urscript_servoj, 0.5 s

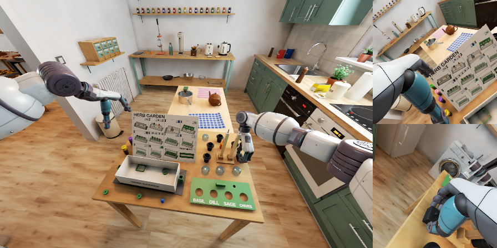R joints 85 36 -89 67 99 -104 -158, 674 -278 36, -1 12 -99, -99 -13 0, 41, tips 22 26 153, 33 87 155, 9 87 155. L joints 55 79 -30 121 71 -69 27, 603 400 346, 0 0 -100, -98 20 0, 119, tips 22 14 152, 30 -130 154, 6 -130 154. Torso joints 528. Base. Camera 162 10 713, 75 9 -65, 12 -99 0
servoj([1.4776, 0.6333, -1.5553, 1.1750, 1.7319, -1.8193, -2.7495]) # right
rq_move(168) # right
set_thumb([0.022, 0.026, 0.153]) # right
set_index([0.033, 0.087, 0.155]) # right
set_middle([0.009, 0.087, 0.155]) # right
servoj([0.9562, 1.3766, -0.5281, 2.1164, 1.2443, -1.2068, 0.4737]) # left
rq_move(0) # left
set_thumb([0.022, 0.014, 0.152]) # left
set_index([0.030, -0.130, 0.154]) # left
set_middle([0.006, -0.130, 0.154]) # left
set_torso([0.528])
set_base([0.000, 0.000, 0.0000])

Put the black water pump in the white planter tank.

servoj([1.5051, 0.6491, -1.5639, 1.2072, 1.7558, -1.8337, -2.7295]) # right
rq_move(205) # right
set_thumb([0.024, 0.055, 0.145]) # right
set_index([0.032, 0.072, 0.151]) # right
set_middle([0.008, 0.072, 0.150]) # right
servoj([0.9530, 1.3775, -0.5295, 2.1166, 1.2435, -1.2043, 0.4741]) # left
set_torso([0.529])
set_base([0.000, 0.000, -0.0003])
